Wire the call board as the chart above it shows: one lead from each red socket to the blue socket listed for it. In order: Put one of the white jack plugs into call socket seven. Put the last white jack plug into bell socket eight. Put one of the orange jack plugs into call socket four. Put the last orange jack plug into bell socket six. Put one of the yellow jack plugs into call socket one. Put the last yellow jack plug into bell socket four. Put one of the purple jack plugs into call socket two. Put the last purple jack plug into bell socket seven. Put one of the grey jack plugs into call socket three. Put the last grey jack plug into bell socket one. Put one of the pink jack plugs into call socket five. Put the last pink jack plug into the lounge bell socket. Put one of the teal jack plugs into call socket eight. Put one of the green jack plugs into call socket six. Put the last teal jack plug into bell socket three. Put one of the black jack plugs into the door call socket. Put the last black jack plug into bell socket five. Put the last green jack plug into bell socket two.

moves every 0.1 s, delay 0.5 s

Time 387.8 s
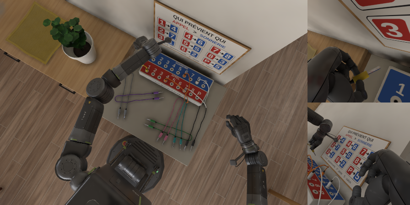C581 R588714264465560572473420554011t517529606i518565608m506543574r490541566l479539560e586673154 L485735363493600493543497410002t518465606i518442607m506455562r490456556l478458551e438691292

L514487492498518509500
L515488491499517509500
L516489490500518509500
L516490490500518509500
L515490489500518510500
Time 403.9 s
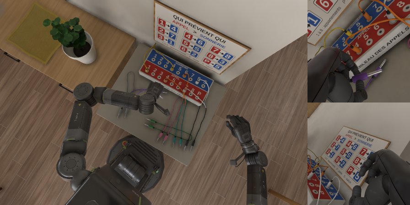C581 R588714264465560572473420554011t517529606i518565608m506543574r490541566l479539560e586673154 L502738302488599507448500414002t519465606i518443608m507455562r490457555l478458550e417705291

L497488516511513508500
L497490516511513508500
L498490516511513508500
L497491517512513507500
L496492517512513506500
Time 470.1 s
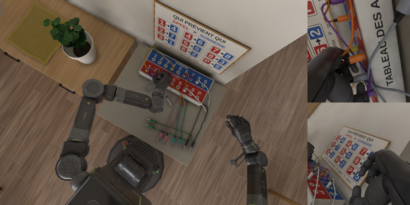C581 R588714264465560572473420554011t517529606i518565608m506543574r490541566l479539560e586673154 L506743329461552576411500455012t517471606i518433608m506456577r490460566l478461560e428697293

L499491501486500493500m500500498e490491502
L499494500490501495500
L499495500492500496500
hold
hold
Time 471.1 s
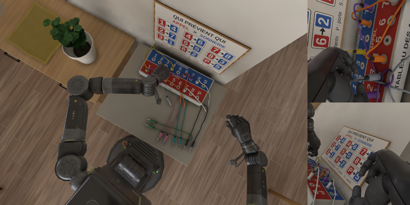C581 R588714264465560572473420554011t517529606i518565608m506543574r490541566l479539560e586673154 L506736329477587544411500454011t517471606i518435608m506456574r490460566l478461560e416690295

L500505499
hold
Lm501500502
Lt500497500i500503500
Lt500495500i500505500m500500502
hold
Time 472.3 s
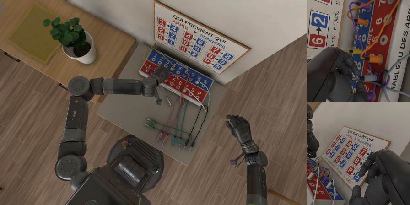C581 R588714264465560572473420554011t517529606i518565608m506543574r490541566l479539560e586673154 L506739329477587545411500454005t517468606i518438608m506457573r490460566l478461560e416692295

Lt500496500i500500499
Lt500499499i500503498m500500501
Lt501496498i501506497m500500499r500499498l500500498
Lt501494496i502509496m500500497r500500497l501500497
Lm500500497r500500497
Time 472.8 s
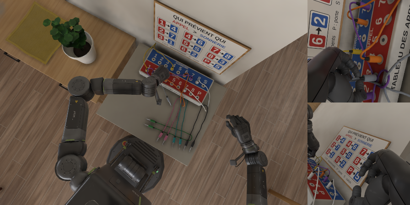C581 R588714264465560572473420554011t517529606i518565608m506543574r490541566l479539560e586673154 L506739329477587545411500454000t517464607i519446608m506457573r490460566l478461560e416692295

Lt501493496m500500497r500500497l501499497
L498507498m500500497r500500497
L498512498i500508495m500500497r500500497l501500498
L498516498t501493497m500500497r500500497l500500498
L498518498
Lm500500497r500499497l500500498
L497516498
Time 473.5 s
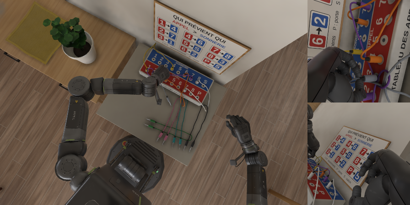C581 R588714264465560572473420554011t517529606i518565608m506543574r490541566l479539560e586673154 L506739329477587545411500454000t518463606i520447609m506457570r490460563l479461557e416692295

Lm500499498l500499498
hold
L497514498t503489496i502510496r500498499
L498507499t504482491i504516491m500500501r500498500l500499500
L499500500t504478487i504519488
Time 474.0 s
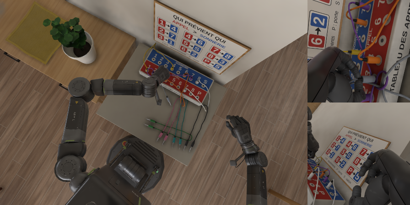C581 R588714264465560572473420554011t517529606i518565608m506543574r490541566l479539560e586673154 L507740329479586545411502454000t516464605i519447606m506456565r490460558l479460553e417693294

L499499500t504485491i503512492m500500502r500501502l500500501
Lt502496498i500499498m500501507r500503504l500501503
Lt502505500i499489500m500501505r500501505l500501505
Lt501508502i498487501m500500504r500501504l500501503
Lt501509502i499488501m500500504l500500502
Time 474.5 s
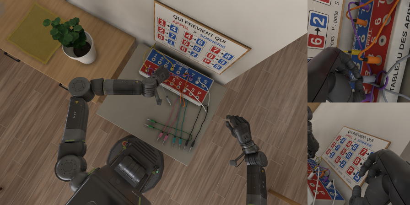C581 R588714264465560572473420554011t517529606i518565608m506543574r490541566l479539560e586673154 L507740329478587545411501454000t516464606i519447607m506456564r490457557l478459552e417693294

Lt500504500i499496500m500499508r500500502l500500502
Lm500499508r500500502
Lt500499499m500499507r500500503l501501503
L498505499
L497509499
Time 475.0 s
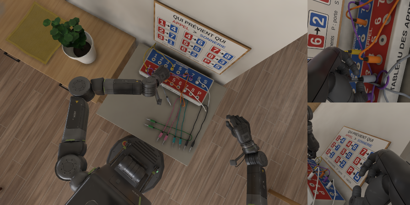C581 R588714264465560572473420554011t517529606i518565608m506543574r490541566l479539560e586673154 L506740329477587545411500454008t518470607i518437608m506457569r490460562l478460556e417693294

L497511499
L497510499m499500501
L497508499
Lt500496500i501504500m500500499
Lt500495500m500501499
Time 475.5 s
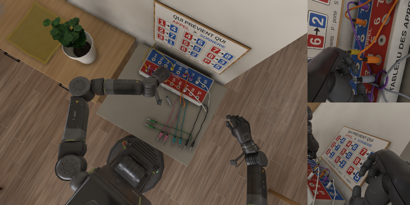C581 R588714264465560572473420554011t517529606i518565608m506543574r490541566l479539560e586673154 L506741329478586545411501454011t518472606i517434607m506456576r490460566l479461559e417693294

Lt500498500i501504500m500501499
L497505499t500502500i500504501m500501500
Li500504501
Li500505500
Li501506500
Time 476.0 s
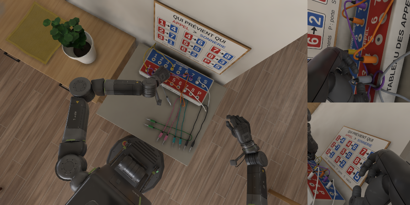C581 R588714264465560572473420554011t517529606i518565608m506543574r490541566l479539560e586673154 L506743329478587545411501454009t518470606i518436607m506456575r490460566l479461560e417694294

Li501506500
Li501505500
Lt500494498i500505497m500501500
Lt501484493i502514490m500501498r500500498l500500498
Lt503475487i505521483m500500497r500500497
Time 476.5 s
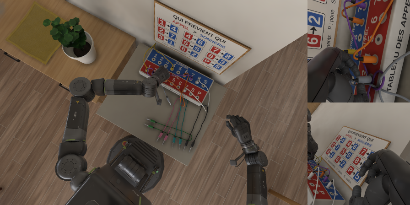C581 R588714264465560572473420554011t517529606i518565608m506543574r490541566l479539560e586673154 L506743329478587545411501454008t518472607i519443608m506456574r490460566l479461560e417694294

Lt503474484i506524480l501500497
Lm500500497r500500497
Lt503474483m500500497r500500497l501499498
Li506525479l500500498
Lm500500497r500500497l500500498
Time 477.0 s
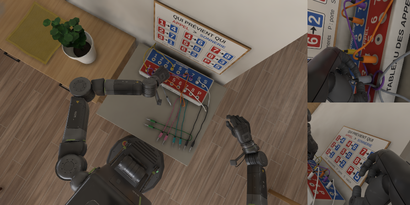C581 R588714264465560572473420554011t517529606i518565608m506543574r490541566l479539560e586673154 L506743329478587545411501454003t518469607i519445609m506455573r490460565l479461559e417694294

hold
L497503500t503474482i506526478m500500497r500499497l500499498
L497499500
L497494500
L497489499m500501498r499499499l500499498
L498485499
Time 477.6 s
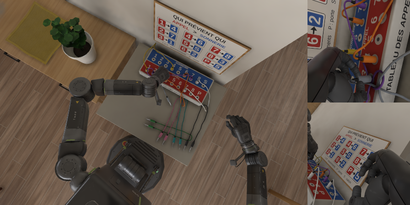C581 R588714264465560572473420554011t517529606i518565608m506543574r490541566l479539560e586673154 L506743329478587545411501454004t518467607i519445609m506452570r491460560l479460554e416694294

L498482499e500490502
L498481499t502474481i507527476m500501498r500499499
L499482498
L499487499
L500489500
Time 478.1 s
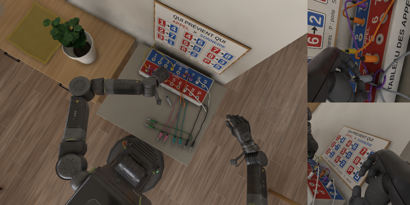C581 R588714265465560572473420554011t517529606i518565608m506543574r490541566l479539560e586673154 L506741329477587544411500454004t519467607i519444610m506452567r490459557l478459552e416693294

Lm500501499r500499499
L499497500
L499500500
Lm500501498
hold
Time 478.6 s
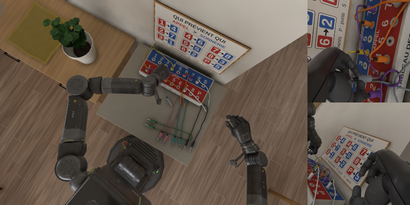C581 R588714264465560572473420554011t517529606i518565608m506543574r490541566l479539560e586673154 L506733329477587545411500454003t519466607i518444610m506453565r490458556l478459551e416689295

L499499499
hold
hold
hold
hold
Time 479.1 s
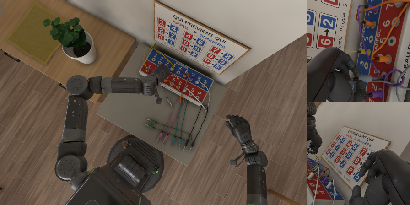C581 R588714264465560572473420554011t517529606i518565608m506543574r490541566l479539560e586673154 L506733329477587545411500454002t519466607i518444610m506454564r490457556l478459551e416689295

L496493495
L492489490499501500500
L488489483498503499500
L485493479495505498500
L482499478491508496500
L481503478489511496500
L481506479488513496500
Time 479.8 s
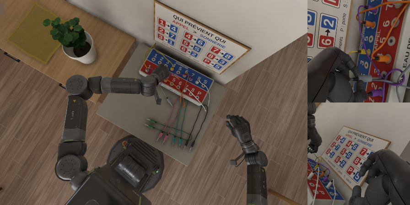C581 R588714264465560572473420554011t517529606i518565608m506543574r490541566l479539560e586673154 L505731328477587545411500455002t519466607i518444610m506454563r490457556l478459551e416689295

L483508479487513496500
L483509480486512497500e472497493
L484511480487512498500e477495494
L484512481487512498500e479499493
L484513481486513498500e483502493
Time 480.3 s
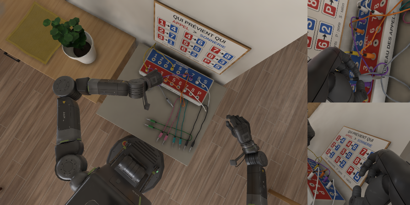C581 R588714264465560572473420554011t517529606i518565608m506543574r490541566l479539560e586673154 L497730316488593535405500468002t519466607i518444610m506454563r490457556l478459551e403688294

L485513482487513499500
L485514482487512500500
L486514481486512501500
L487515481486512501500
L487516482487513502500
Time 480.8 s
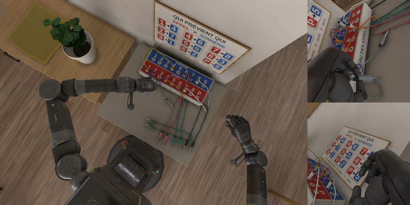C581 R588714264465560572473420554011t517529606i518565608m506543574r490541566l479539560e586673154 L489737305499599513400500491002t519466607i518444610m506454563r490457556l478459551e389687290

L488515483488512503500
L490513484489511503500
L491512486490509502500
L493509488492507502500
L494507491494506502500
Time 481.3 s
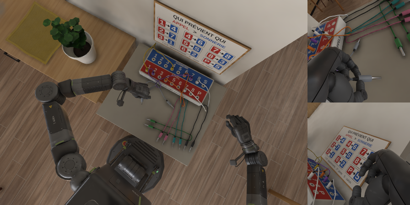C581 R588714264465560572473420554011t517529606i518565608m506543574r490541566l479539560e586673154 L482745294499599489401500514002t519466607i518444610m506454563r490457556l478459551e384689287

L497503495
hold
hold
L499499499
hold
